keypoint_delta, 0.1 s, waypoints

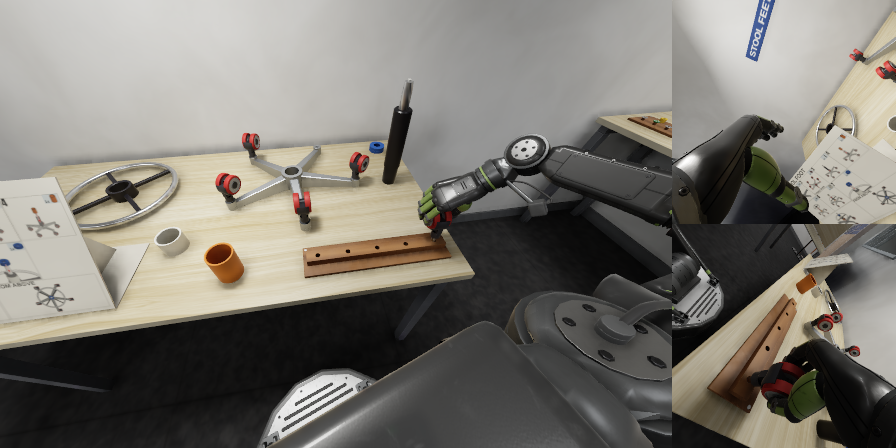R 262 426 401, -3 97 24, -99 1 -17, 40, tips 16 16 124, 20 72 125, 4 71 126, -13 71 122, -27 66 109. L -516 76 183, -51 82 25, 6 33 -94, 96, tips 15 12 123, 21 -106 124, 4 -106 125, -13 -107 122, -28 -104 102. Base. Head -25 48. Camera 521, 0 74 67, 100 0 0

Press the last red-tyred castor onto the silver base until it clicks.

R500445499486500499514500504t502537489i500479494m501488497r500495499l500500500 L500500500500500499499500499 B500500500 E505499
